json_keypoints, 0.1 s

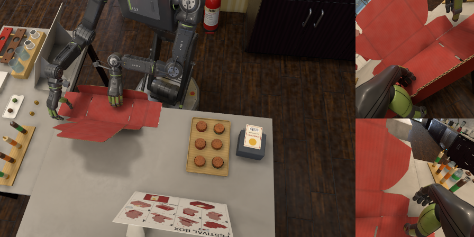R 607 -245 836, 3 28 -96, 98 -17 -2, 57, tips 15 11 124, 20 83 126, 4 83 125, -12 84 122, -28 86 109. L 416 -68 795, 4 -2 -100, -96 -28 -3, 66, tips 15 -8 125, 20 -90 126, 3 -88 124, -13 -86 122, -27 -84 111. Base. Camera 917 570 2011, -38 -21 -90, -40 91 -4
{"right": {"points": [603.8, -278.4, 951.3, 569.2, -237.8, 837.0, 645.4, -251.3, 835.4], "thumb": [15.0, 10.8, 124.4], "index": [20.5, 83.4, 125.7], "middle": [4.1, 83.2, 125.3], "ring": [-12.3, 83.6, 121.9], "little": [-27.5, 85.8, 108.9]}, "left": {"points": [411.8, -66.2, 915.2, 374.7, -80.0, 794.0, 457.6, -56.1, 796.6], "thumb": [15.4, -7.9, 124.7], "index": [20.0, -90.4, 125.6], "middle": [2.9, -87.9, 124.0], "ring": [-12.6, -85.6, 122.0], "little": [-27.1, -84.2, 110.6]}, "base": [0.0, 0.0, 0.000]}

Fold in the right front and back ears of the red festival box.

{"right": {"points": [604.9, -278.7, 950.1, 570.1, -238.4, 835.8, 646.2, -251.8, 834.0], "thumb": [15.1, 10.3, 124.3], "index": [20.5, 82.7, 125.7], "middle": [4.1, 83.4, 125.3], "ring": [-12.3, 83.4, 121.9], "little": [-27.2, 85.8, 109.6]}, "left": {"points": [414.2, -64.8, 899.4, 371.0, -78.4, 780.1, 454.6, -54.6, 778.8], "thumb": [15.4, -6.4, 124.7], "index": [21.0, -89.9, 125.6], "middle": [3.9, -87.1, 125.5], "ring": [-12.7, -85.4, 122.0], "little": [-27.9, -87.3, 109.1]}, "base": [0.2, 0.0, 0.000]}
